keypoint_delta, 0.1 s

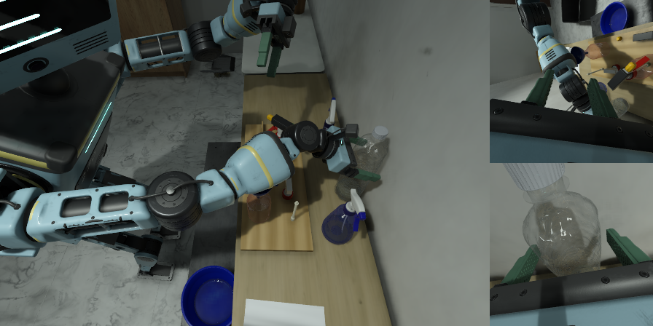R 293 542 394, 90 45 1, 0 0 -100, 104. L 36 359 541, -24 58 -78, 40 79 46, 53. Base. Camera 720, -4 81 58, 100 5 0

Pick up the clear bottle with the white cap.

R499500501501500496501500505 L500500500 B500500500
